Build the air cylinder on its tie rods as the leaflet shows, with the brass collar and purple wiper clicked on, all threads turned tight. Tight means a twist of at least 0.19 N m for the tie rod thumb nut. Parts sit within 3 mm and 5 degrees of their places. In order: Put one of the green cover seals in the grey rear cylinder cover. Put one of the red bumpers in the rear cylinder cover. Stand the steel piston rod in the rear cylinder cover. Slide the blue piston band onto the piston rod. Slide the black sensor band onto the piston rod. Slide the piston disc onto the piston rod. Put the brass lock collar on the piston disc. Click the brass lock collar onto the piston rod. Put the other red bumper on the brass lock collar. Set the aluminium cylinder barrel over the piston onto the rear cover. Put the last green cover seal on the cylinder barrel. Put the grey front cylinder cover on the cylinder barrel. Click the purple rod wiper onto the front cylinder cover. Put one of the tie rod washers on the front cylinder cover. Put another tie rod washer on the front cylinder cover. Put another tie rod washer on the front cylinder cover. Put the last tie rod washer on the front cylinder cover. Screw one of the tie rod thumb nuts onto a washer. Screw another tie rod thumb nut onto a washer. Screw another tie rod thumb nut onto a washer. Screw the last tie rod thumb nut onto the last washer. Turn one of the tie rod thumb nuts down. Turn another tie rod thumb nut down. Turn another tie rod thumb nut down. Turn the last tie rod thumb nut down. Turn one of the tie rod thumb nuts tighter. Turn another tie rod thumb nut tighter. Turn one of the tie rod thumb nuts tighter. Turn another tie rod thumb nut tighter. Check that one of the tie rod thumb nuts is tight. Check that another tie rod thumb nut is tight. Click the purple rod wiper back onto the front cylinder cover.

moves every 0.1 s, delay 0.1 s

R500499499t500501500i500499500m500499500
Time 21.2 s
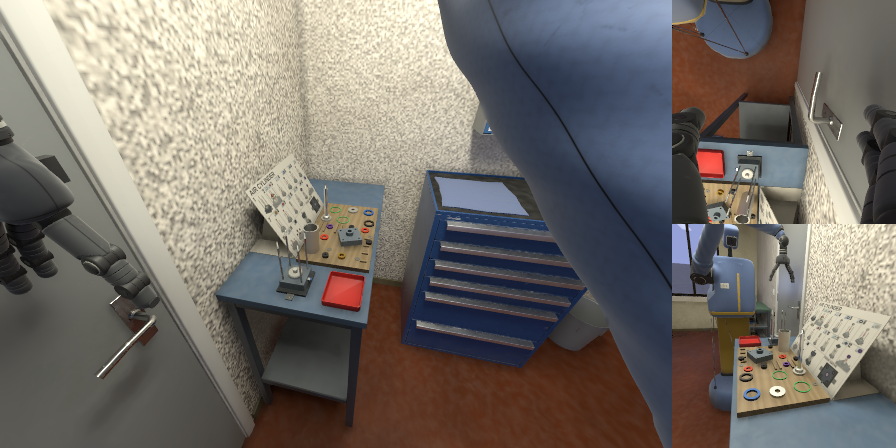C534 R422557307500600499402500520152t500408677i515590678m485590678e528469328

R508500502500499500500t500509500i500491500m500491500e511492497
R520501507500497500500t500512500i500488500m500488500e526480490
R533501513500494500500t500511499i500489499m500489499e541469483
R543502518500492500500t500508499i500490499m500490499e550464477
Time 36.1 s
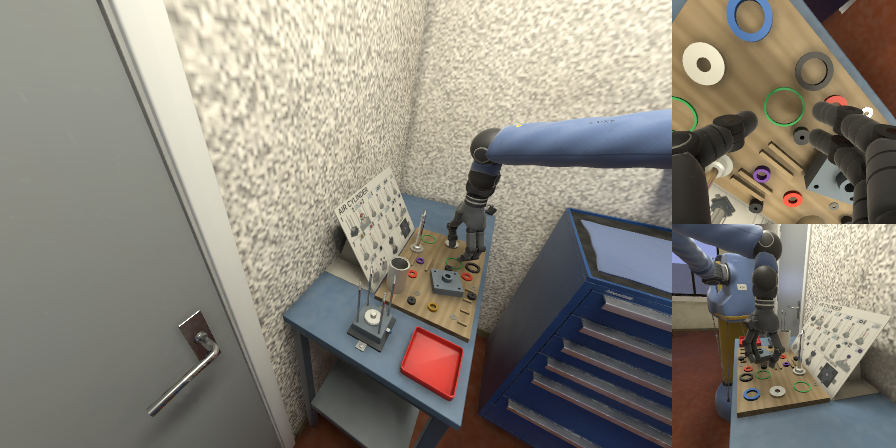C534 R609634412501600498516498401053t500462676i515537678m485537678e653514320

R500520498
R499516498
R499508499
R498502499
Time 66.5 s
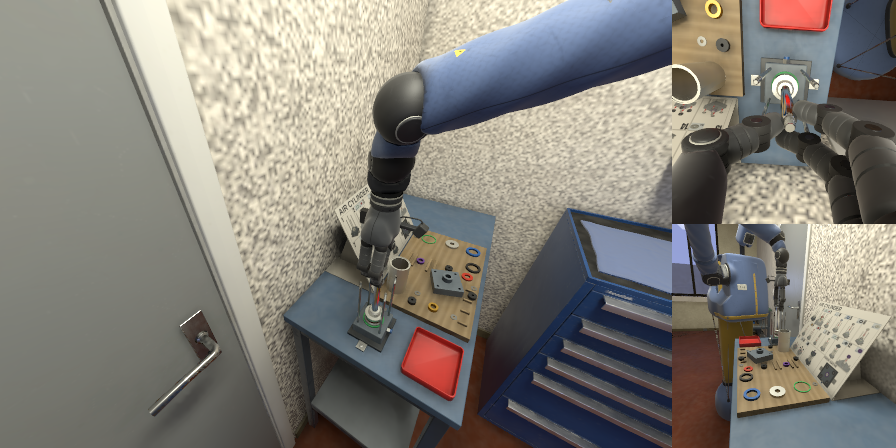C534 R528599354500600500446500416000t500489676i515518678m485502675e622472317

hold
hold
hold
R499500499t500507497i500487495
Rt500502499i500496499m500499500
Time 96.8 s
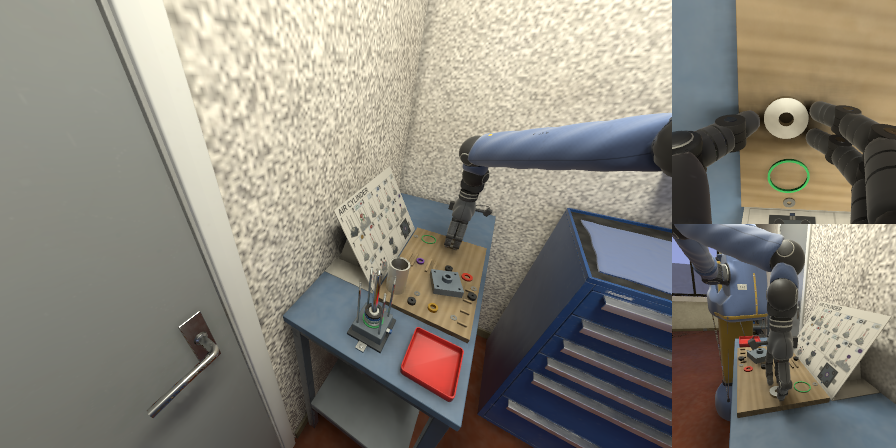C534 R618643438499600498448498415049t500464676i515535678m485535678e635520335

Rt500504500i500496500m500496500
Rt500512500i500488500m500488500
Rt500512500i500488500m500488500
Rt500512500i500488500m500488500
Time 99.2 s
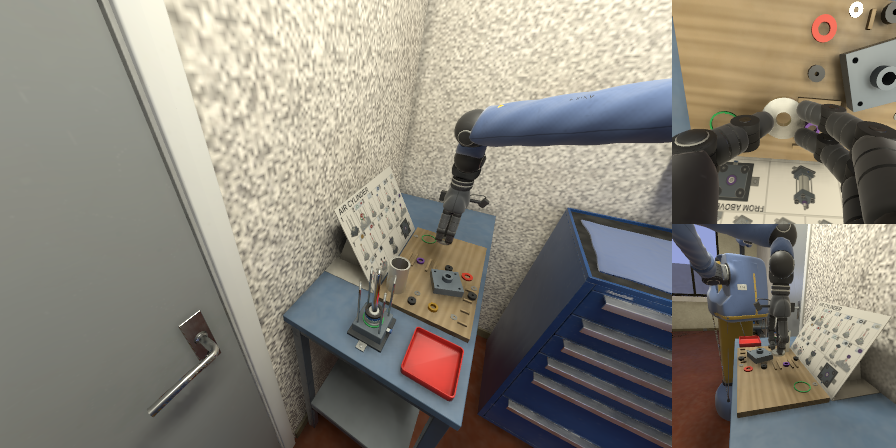C534 R594619415500600500448500415022t500478676i515522678m485522678e643502322

R464476466
R464476466499500501500
R464476466e495478491
R465477466e489470490
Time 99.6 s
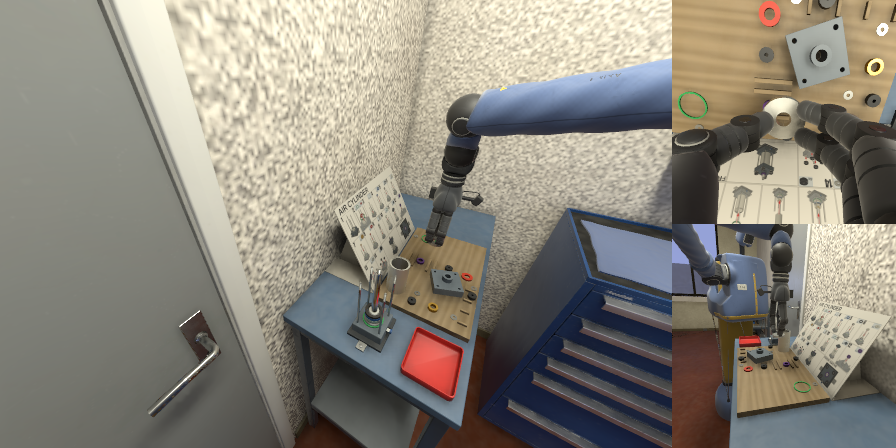C534 R579610401499600500447500415021t500478676i515522678m485522678e644495318

R463476466e490474492
R463477466e494484494
R464478465e495488495
R464479465e494489496
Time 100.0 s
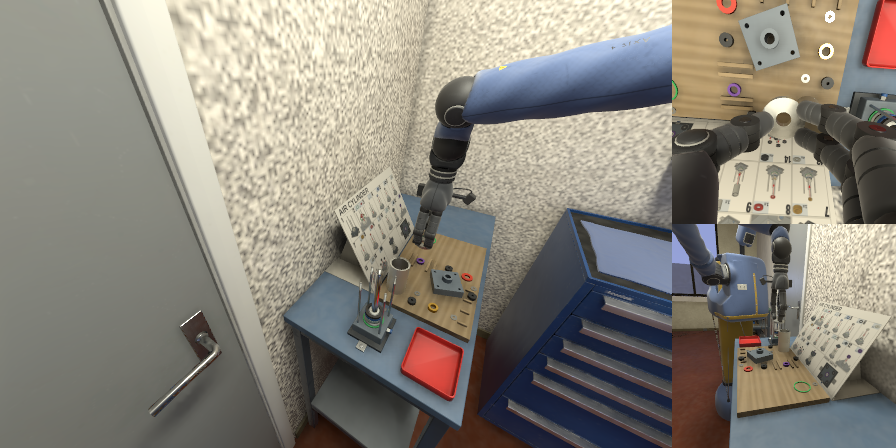C534 R565600387499600500447499415021t500478676i515522678m485522678e641485314

R464478466e493488497
R463478465e490485497
R462479465499501501500e483474492
R462480465e481472491
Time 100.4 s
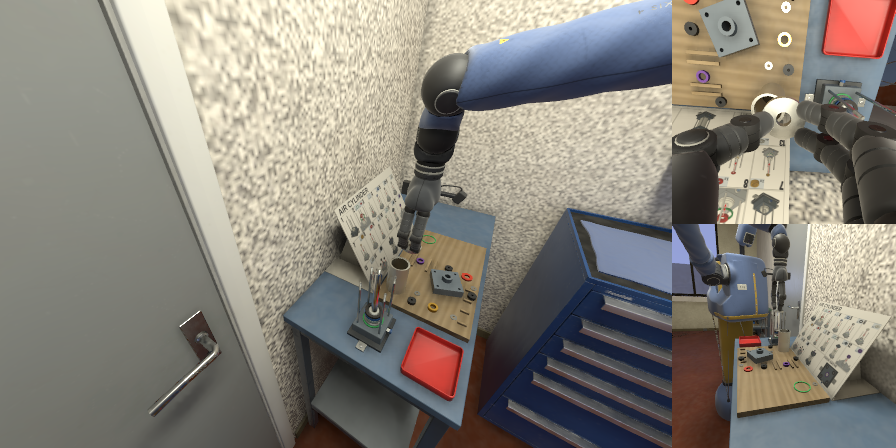C534 R551593375499600500447499415021t500478676i515522678m485522678e638480312

R462481464e484480494
R463484465e487488499
R465488467e487492502
R471495473
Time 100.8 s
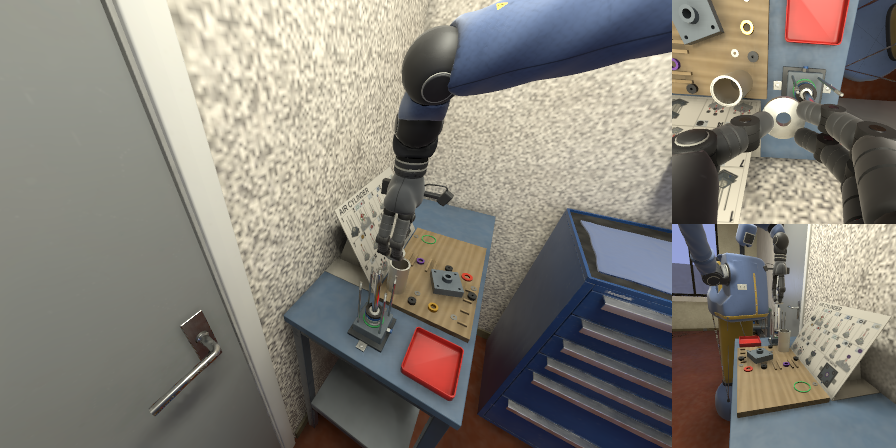C534 R535585359499600500447499415021t500478676i515522678m485522678e629469310

R478502480
R488503490
R495501496499500500500
hold
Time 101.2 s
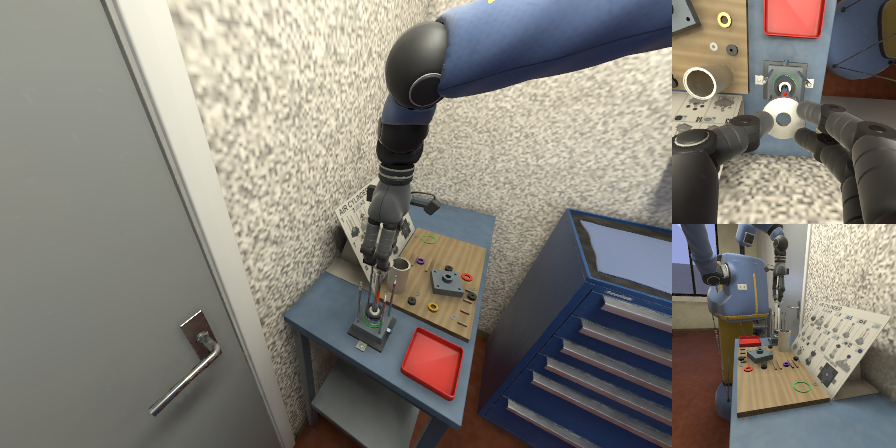C534 R530586354499600499446499416021t500478676i515522678m485522678e627469311

hold
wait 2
R497503499t500526488i500479492m500478492
R496508499t500532484i500474489m500473489
R497512499t500533483m500472488
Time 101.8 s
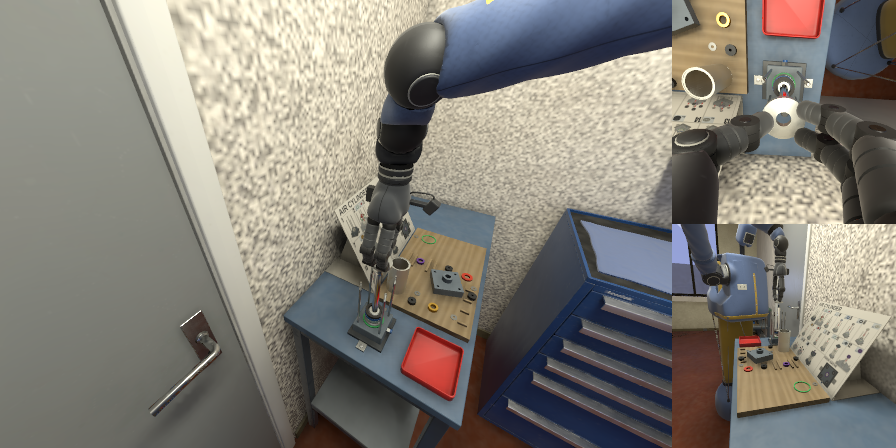C534 R529587353499600499447498416021t500478676i515522678m485522678e626470313

R498513499
R499514499
R499515499
R499522499e501513510
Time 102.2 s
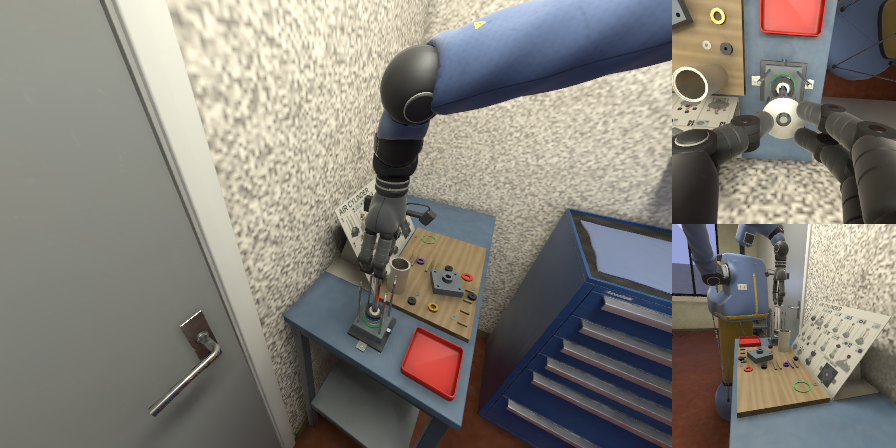C534 R529593353499600499447498415021t500478676i515522678m485522678e626472315

R498530499e500516514
R498534500e500520516
R499535500e500522517
R499535499e501523516
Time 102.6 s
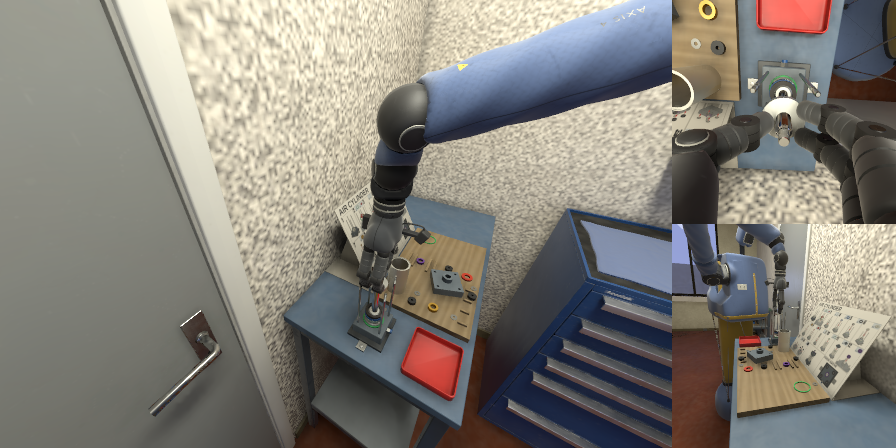C534 R529605354499600498446498416021t500478676i515522678m485522678e625478321

R499534498e500523516
R499529499e499520514
R498520499m500473488e501515510
R498510499t500523489i500482492m500481492e502509505
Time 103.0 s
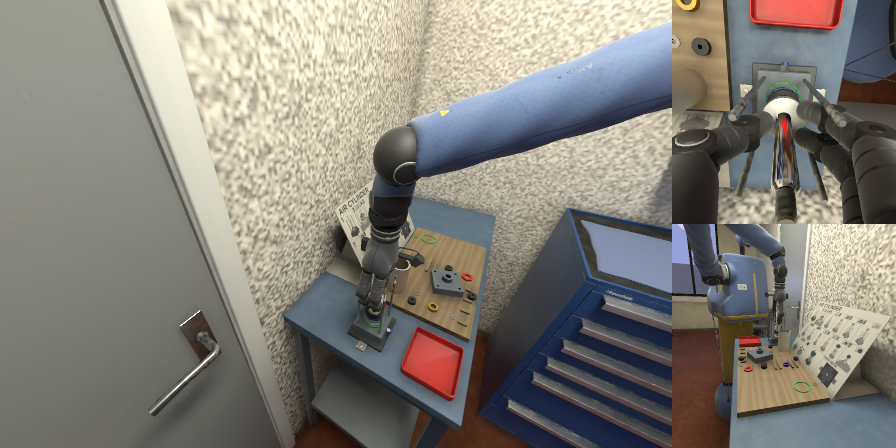C534 R529619353499600498447498415021t500478676i515522678m485522678e624487327

R499503499t500504496i500497497m500497497e503504501
Rt500491500i500509500m500508500
Rt500488501i500511501m500510500
Rt500488502i500511501m500510501
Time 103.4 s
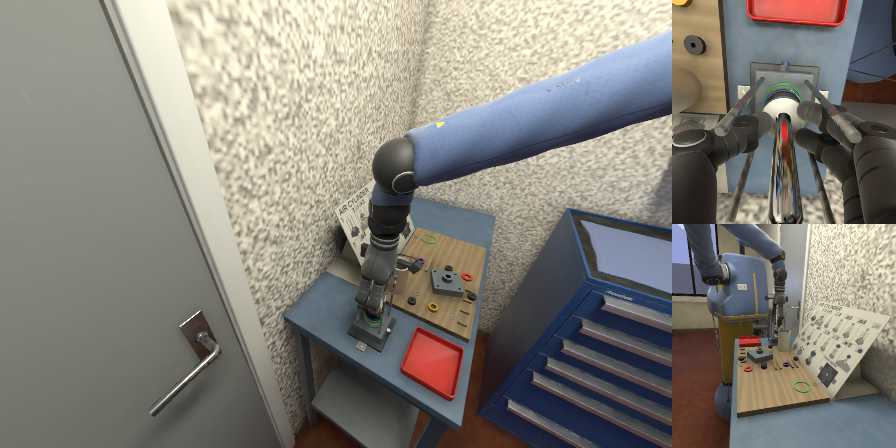C534 R529622353499600499447498415028t500474675i515525677m485525678e624489329

Rt500495500i500504500m500505500
Rt500499500m500501500
hold
hold
R499486499
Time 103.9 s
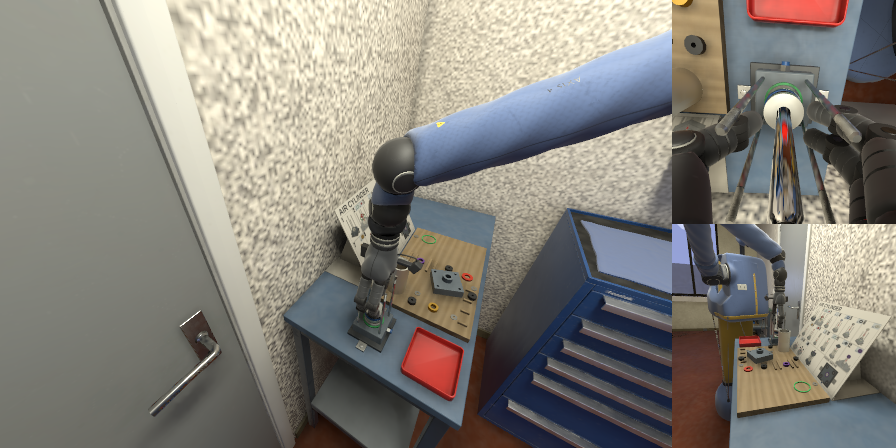C534 R529622353499600499447498416043t500467677i515532678m485532678e624489329

R499472499
R499459499e505478482
R498453499e505474478
R498449499e504473477
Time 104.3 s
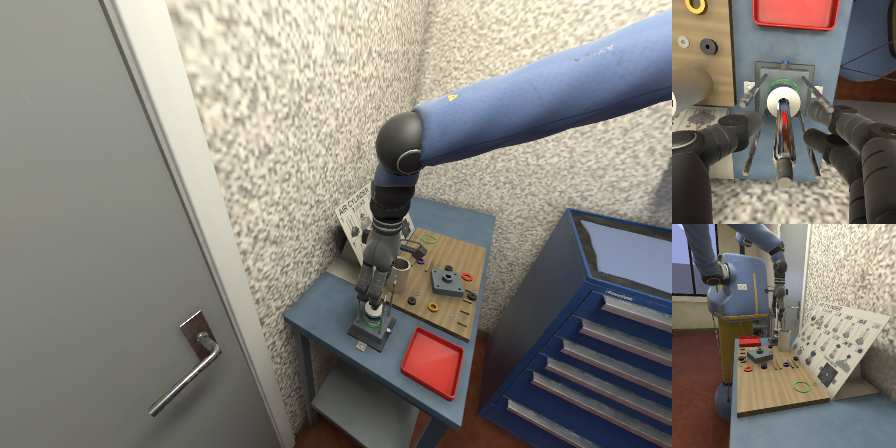C534 R529607353499600499447499416043t500467677i515532678m485532678e625480321

R498451499e503476478
R499460500e502481482
R499471500e502488487
R499484500e501494494
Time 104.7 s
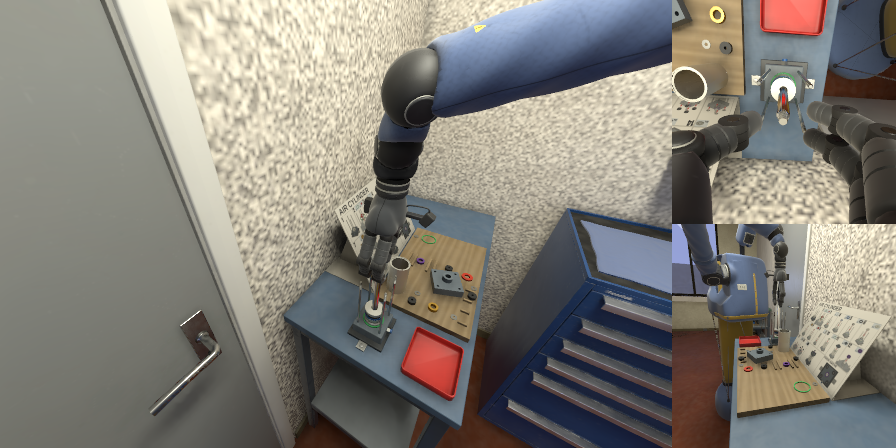C534 R529590354499600499447499415043t500467677i515532678m485532678e626471314

hold
hold
hold
hold
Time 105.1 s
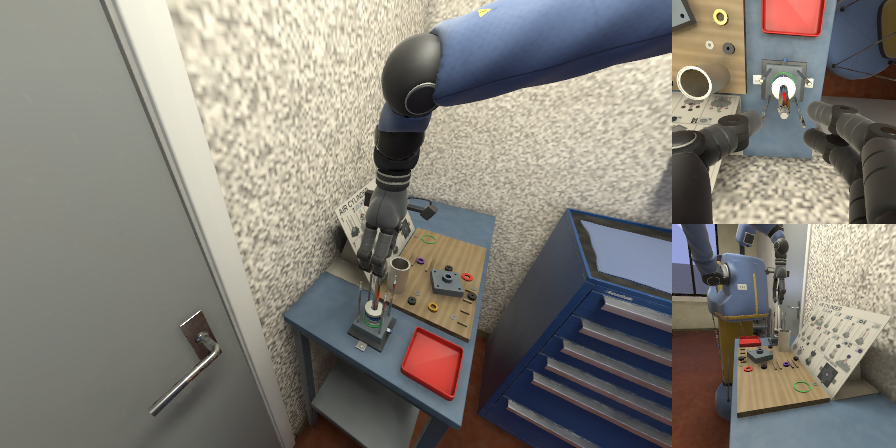C534 R529589354499600499447498416043t500467677i515532678m485532678e626470313

hold
R498499498
hold
hold
R499499499
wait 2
Rt500497501i500503501m500503501
Rt500483505i500517504m500517504
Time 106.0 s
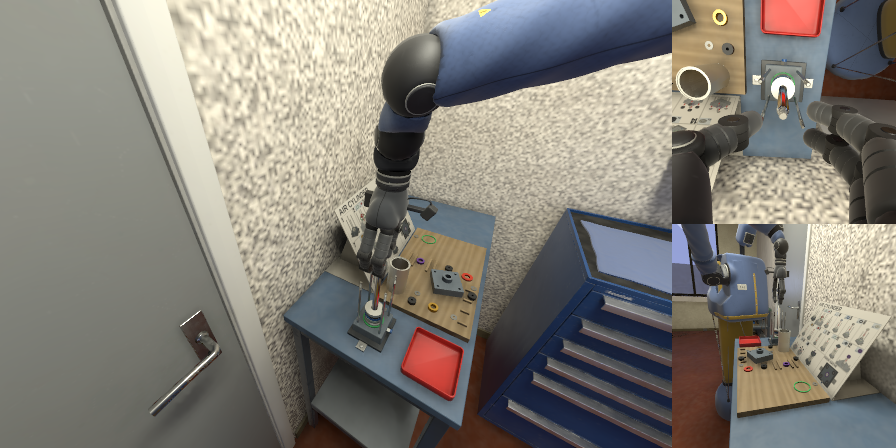C534 R529589353499600499447498415043t500467677i515532678m485532678e626470313

Rt500467505i500534504m500532504
Rt500453500i500549500m500548500
Rt500461496i500537497m500542496
Ri500525495
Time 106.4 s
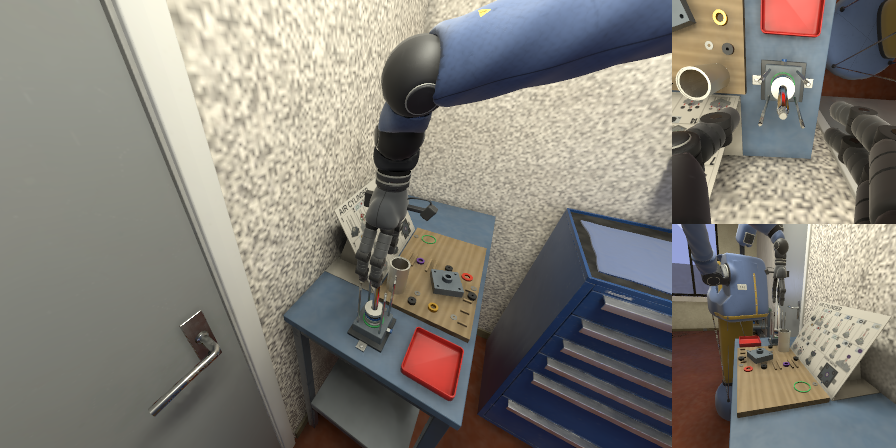C534 R529589353499600499447498415126t500425681i515574682m485573682e626470313

Rt500487496m500511497
hold
Rt500497499
R505501501500498500500t500509500i500492500m500492500
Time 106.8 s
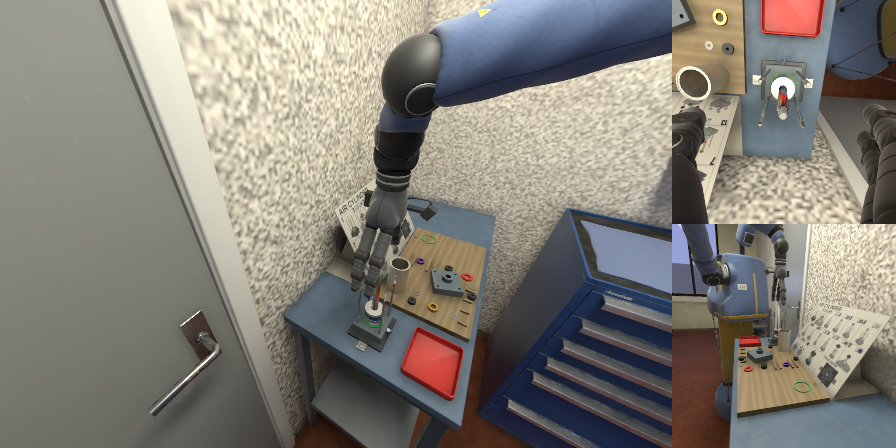C534 R529589353499600499447498415152t500407676i515590678m485590678e626470313

R518504504500495500500t500513500i500488500m500488500
R531510507500491500500t500511500i500489500m500489500
R540516510500487500500t500509499i500489499m500490499e528512489
R545522511501485499500t500507500i500489500m500490500
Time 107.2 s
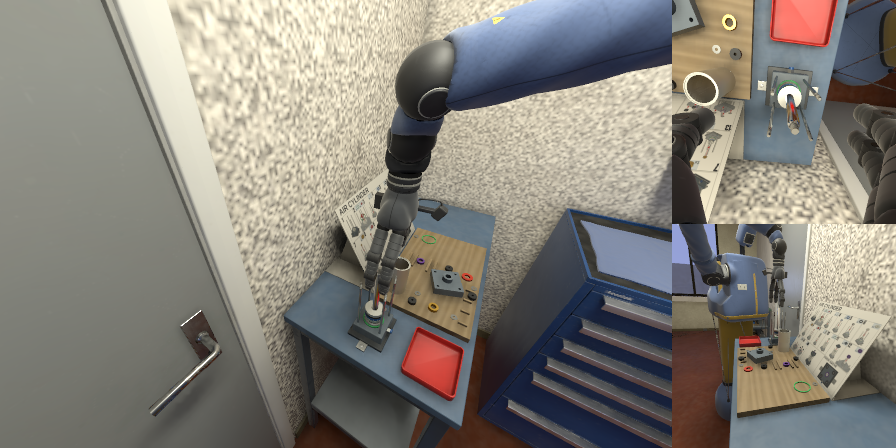C534 R536591355499600498453498412137t500419677i515579678m485579679e632472311

R544525511501485499500t500506500i500489500m500489500
R542529511501485499500t500506500i500488500m500489500
R540533510501485499500t500507500i500489500m500489500e524521495
R537537509501485499500t500508500i500488500m500489500e521522497
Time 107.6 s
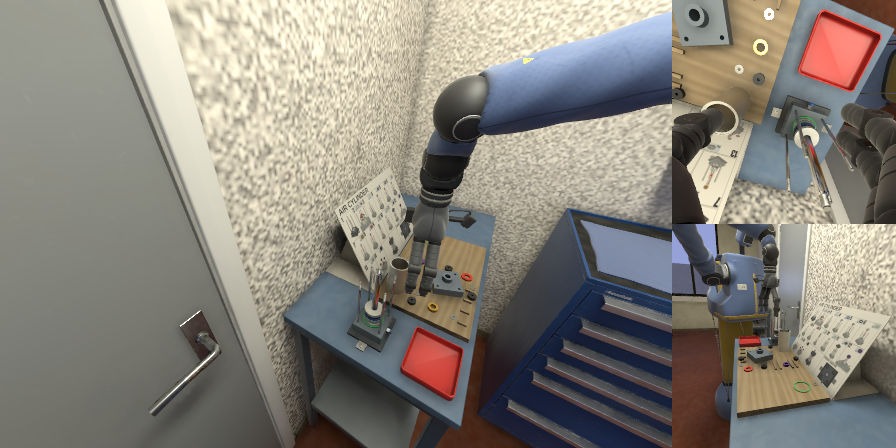C534 R555603360499600499474498404115t500428677i515565678m485566678e643480307

R533539508501485499500t500508500i500488500m500489500e520524500
R528543507501485499500t500509500i500488499m500489500e517527504
R522546506501486499500t500509500i500488493m500488496e513528508
R515544503501487499500t500509499i500488487m500488490e509526509
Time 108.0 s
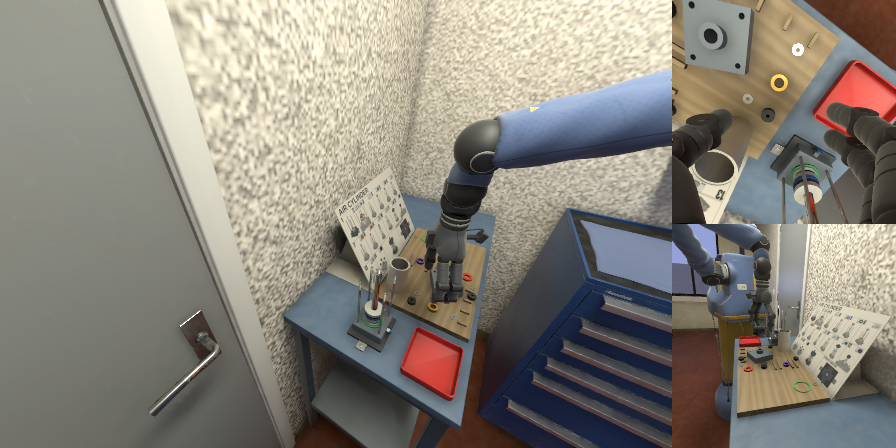C534 R571623364500600499499499400087t500439677i515548677m485550678e652492308

R507536501501489500500t500509499i500488484m500488484e506522509
R501524500502493500500t500509498i500489489m500489486e503515507
R500510499t500512491i500490495m500489492e502508503
Rt500512486i500497498m500495497
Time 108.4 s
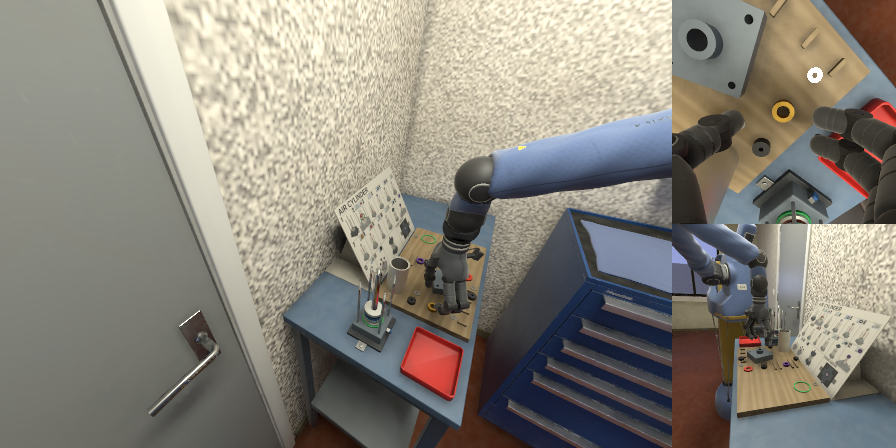C534 R574637365500600500512500401059t500451675i515532661m485534661e653498311

R498498499500500500500t500513485i500496499m500496499
Rt500511491i500498500m500496500
R499499500t500508496m500497500
Rt500505500i500500501m500499500
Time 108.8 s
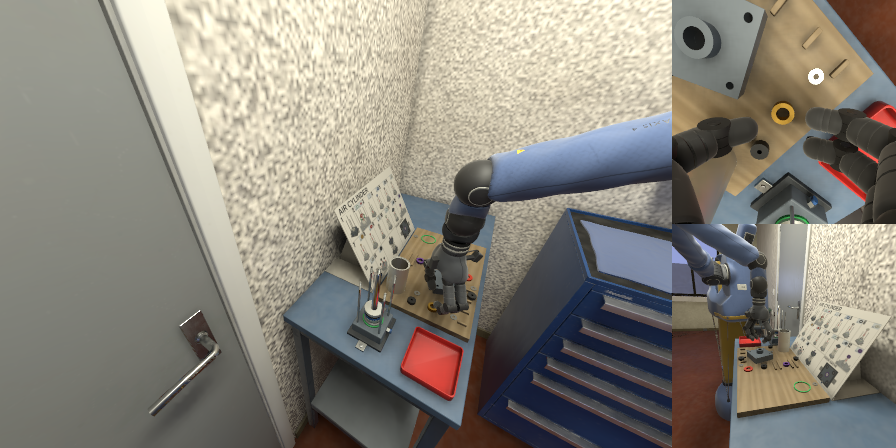C534 R574637365500600500512500401037t500468659i515527660m485528660e653498311

Rt500498503i500496499m500497499
Rt500502500i500499500m500499500
hold
hold
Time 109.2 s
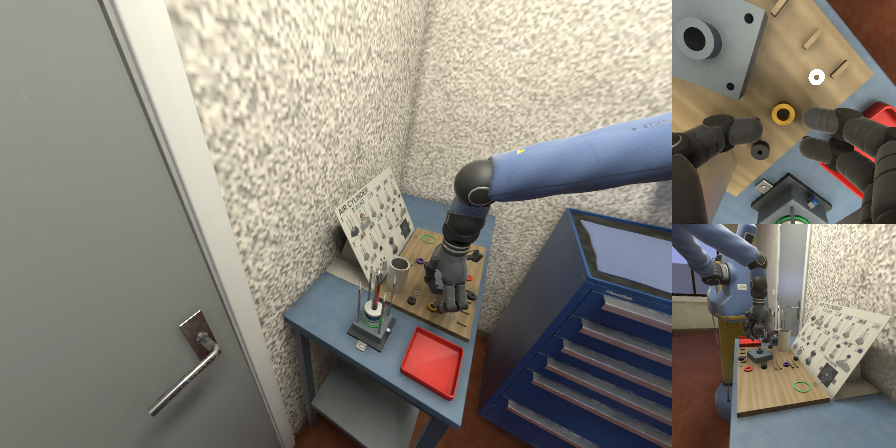C534 R575637365500600500512500401033t500470660i515525660m485526660e653498311

R498504500i500501500
R498511500
R498518500e504520508
R498520500e509530508
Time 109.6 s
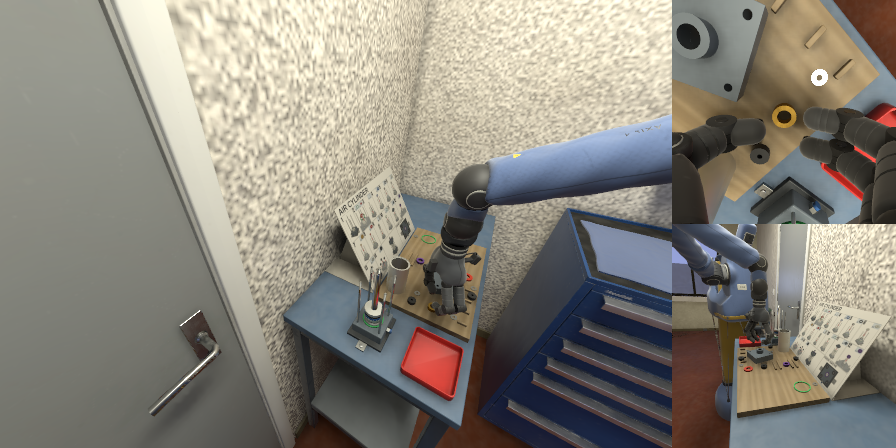C534 R574641365500600499512499401032t500472659i515526660m485526660e653502313

R499516500e509528506
R500510499
R499504499
hold
